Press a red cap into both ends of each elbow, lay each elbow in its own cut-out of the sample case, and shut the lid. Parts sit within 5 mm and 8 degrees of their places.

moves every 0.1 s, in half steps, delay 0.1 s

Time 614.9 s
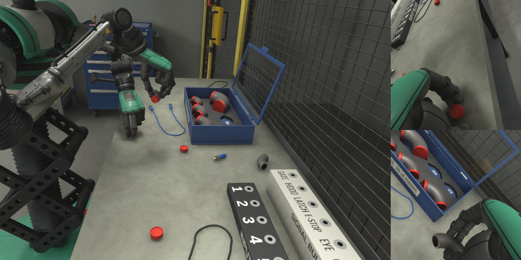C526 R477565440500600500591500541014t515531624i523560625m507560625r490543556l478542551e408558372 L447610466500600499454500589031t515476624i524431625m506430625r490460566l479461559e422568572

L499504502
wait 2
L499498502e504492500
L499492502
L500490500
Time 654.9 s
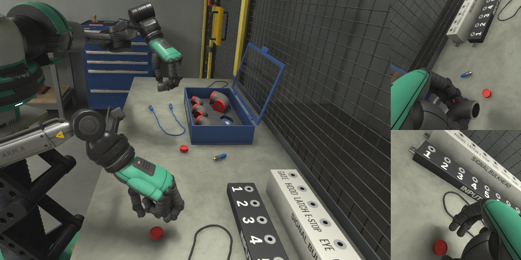C526 R486601354500600500600500496037t515521625i524573625m506573625r490541565l478539559e386565317 L480565459500600500417500556019t515469624i524436625m506436625r490458556l478458551e425547545

R498544499
R499532502e496502500
R499520502
R500508500
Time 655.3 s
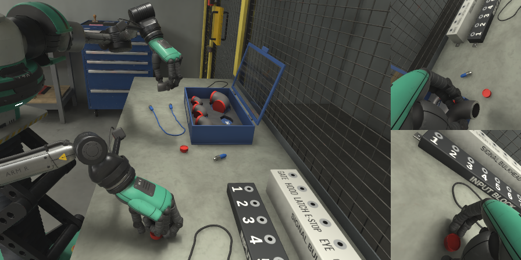C526 R486610354500600500600500496037t515521625i524573625m506573625r490541565l478539559e385566317 L480565459500600500417500556019t515469624i524436625m506436625r490458556l478458551e425547545

hold
hold
hold
R501496498t500505500i500495500m500496500 L501500492498498506500
R501490498 L503502482493494512500
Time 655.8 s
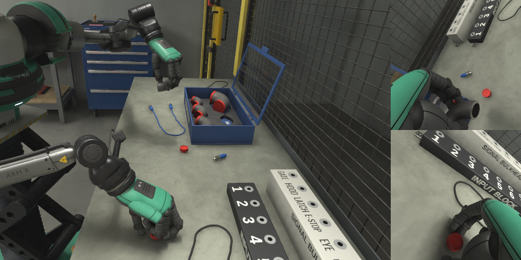C526 R485610354500600500600500496036t515521624i524573625m506572625r490541565l478539559e385566318 L480565459500600499417500556019t515469624i524436625m506436625r490458556l478458551e425547544

Rt500505500i500495500m500496500 L507506468487486521500
R501496498t500504500i500495500m500496500 L509508458482482527500t502470487i497518493r500499500
Rt500504500i500495500m500496500 L509510452481480531500
Rt500504500i500495500m500496500 L508510449481480531500
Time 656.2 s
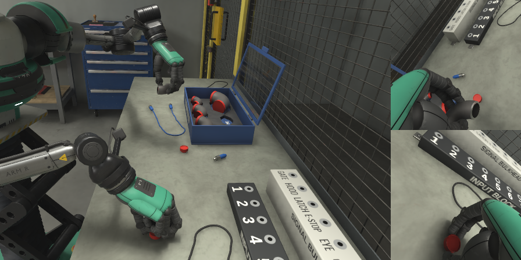C526 R486609354500600500600500496025t515527624i524567625m506568625r490541565l478539559e385566317 L480567453486599490413493549019t515469624i524436625m506436625r490457556l478458551e430549540

Rt500499500i500495500m500496500 L508512449481480531500
Rt500505498i500498499m500499499 L509512452478478532500
Rt501511497i499497499m500497499r500500498l501500498 L509512452478478532500e518512471
R497496501t502517495i499496498m500496498r500500497 L507512451479478530500
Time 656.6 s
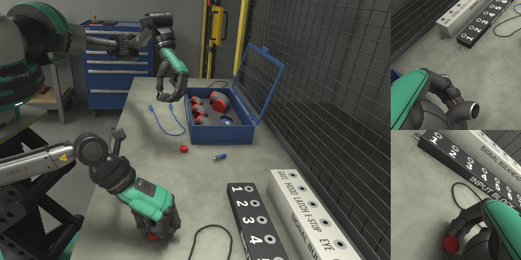C526 R486609354500600500600500496021t515528624i524563625m506565625r490541565l478539559e385566317 L482569440464588470410475536019t514469624i524436625m506436625r490457556l478458551e437554530

R498486499t501514496i499494498l501500497 L507512451481480531500
R500472500i499492498m500493498r500500497 L507514451480480533500
R501450503t501512497l500500498 L507514451478478532500
R500428506503500499500m500493497r499500497l500500498 L507514451479478530500
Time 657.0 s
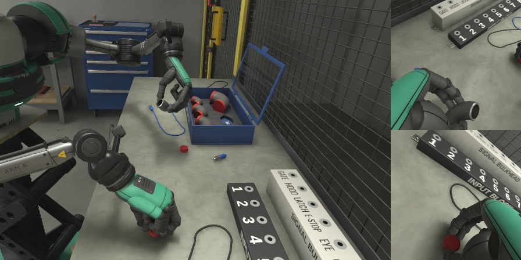C526 R486605354500600500600500496019t515530624i524564625m506565625r491541562l479539556e386564317 L483572428450572452413458527019t513469624i524436625m506436625r490457556l478458551e439558523

R498416521503498497500r499500497l500501498 L505514452481480531500
R496412537506494496500 L505514452480480533500t505469488
R494412562512492492500t501514496r500501497l500501498 L505514452478478532500
R491412581515490489500 L504512454482480529500
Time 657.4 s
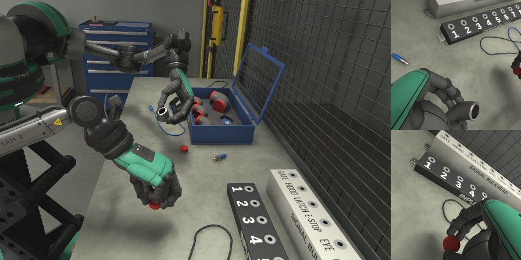C526 R485589358502600502600498497019t515529624i524563625m506564625r490541559l479540554e388562317 L483574419444553437421443523019t513469624i524436625m506436625r490457556l478458551e440562519

R488414592516486487500 L502510464486484523500
R489416595518486488500r500501499l500501499 L501508477489490515500
R489418595518486488500e541492521 L500502489495494507500
R491422596518488488500e543492522
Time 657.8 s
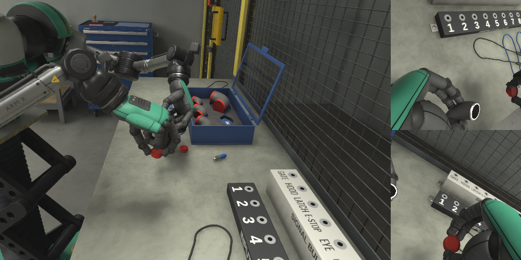C526 R484569380511598516599487507019t515530624i524563625m506565625r490542557l478541552e396561321 L484576410444535425430432521019t514470624i524436625m506436625r490457556l478458551e440567514

R493440590515488489500m500495498r500501499l500501499
R497464581515490491500
R500488558509492493500
R502506533506496496500
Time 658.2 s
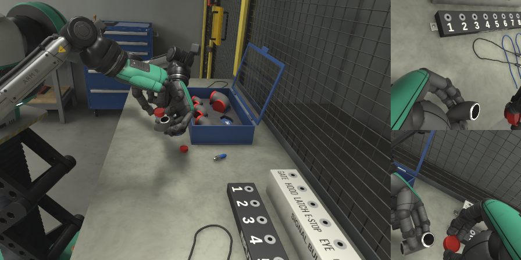C526 R483558399517595528597479513019t515530624i524563625m506565625r490543556l478542551e404561326 L484575410445535424430432520019t514470624i524436625m506436625r490457556l478458551e440567514

R501510513
hold
hold
hold
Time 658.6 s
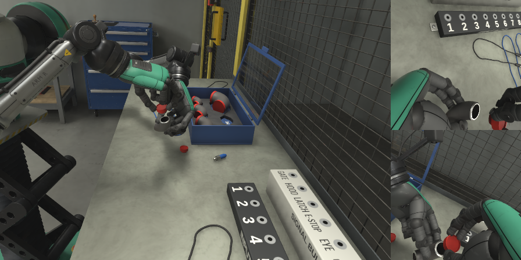C526 R484559402518594529597478513019t515530624i524563625m506565625r490543556l478542551e404562327 L484575410445535424430432520019t514470624i524436625m506436625r490457556l478458551e440567514

R499506502501500498500
R500516504502500496500 L500500500
R502524505502500496500
R504526506502500496500
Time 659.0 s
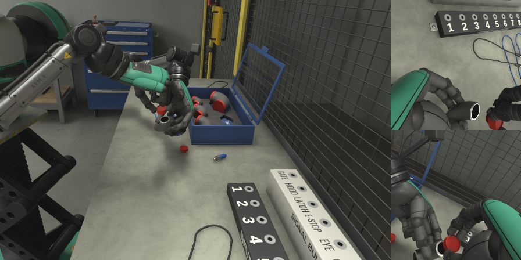C526 R484561402519594530596476513019t515530624i524563625m506565625r490543556l478542551e403563327 L484575410445535424430432520019t514470624i524436625m506436625r490457556l478458551e440567514

R504522506
R502516505
R500508504t502513497m500494498
R499504502 Lt506469487
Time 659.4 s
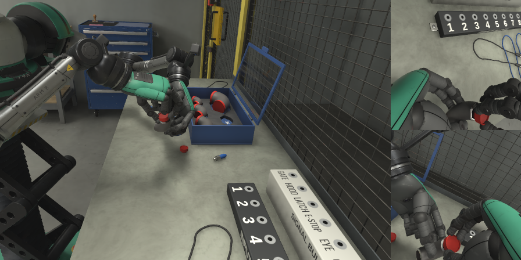C526 R485566403520593530596475513019t515530624i524563625m506565625r490543556l478542551e402566327 L484576410445535424430432520019t514470624i524436625m506436625r490457556l478458551e440567514

R500502500
hold
hold
hold
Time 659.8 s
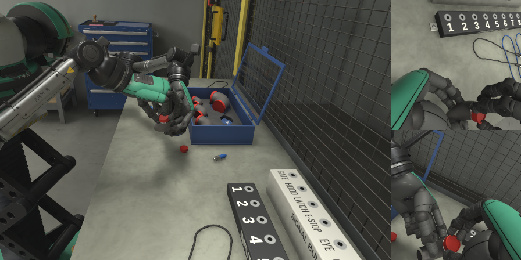C526 R485567403520593530596475513019t515530624i524563625m506565625r490543556l478542551e402566327 L484576410445535424430432520019t515470624i524436625m506436625r490457556l478458551e440567514

Rt503522492i498489496m500490496l501499501
R499500502t504530488i497484494m499486494
R501506503t504530487
R502514505t504530488i497483494m500485494
R505526509l500500499
